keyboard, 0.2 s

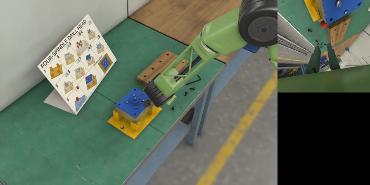R 118 1048 912, 17 75 64, -76 -31 57, 22. Base. Camera 1202, 0 75 66, 100 0 0

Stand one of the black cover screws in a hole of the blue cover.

> d23 f36 w1 i4 q10 l12
